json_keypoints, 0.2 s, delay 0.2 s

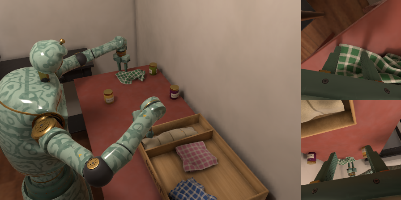R 494 -229 182, -1 66 -75, -100 0 0, 60. L 597 496 22, 1 -1 -100, 67 -75 1, 42. Base. Camera 239 -1020 906, 28 75 -60, 93 -35 -1
{"right": {"points": [494.2, -308.4, 272.1, 533.4, -229.1, 181.7, 453.8, -229.4, 182.0]}, "left": {"points": [596.3, 496.8, 142.0, 618.1, 472.8, 22.4, 576.6, 519.2, 21.7]}, "base": [0.0, 0.0, 0.000]}

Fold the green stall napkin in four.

{"right": {"points": [494.1, -308.3, 272.1, 533.3, -229.0, 181.7, 453.7, -229.3, 182.0]}, "left": {"points": [596.0, 497.2, 135.7, 617.8, 473.3, 16.1, 576.5, 519.8, 15.4]}, "base": [0.2, 0.0, 0.000]}
